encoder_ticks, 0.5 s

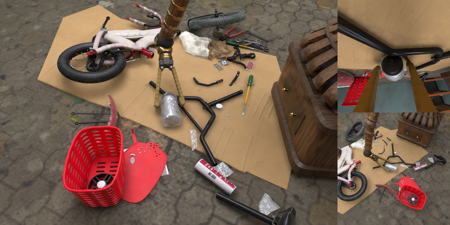R joints 23 103 58 48 67 17, 800 -91 48, -15 81 -57, -98 -18 0, 101. Camera 759 865 1033, 3 -67 -74, -100 -6 1
2308,3219,2707,2597,2809,2247,101

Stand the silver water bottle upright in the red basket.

2308,3218,2709,2598,2807,2246,62
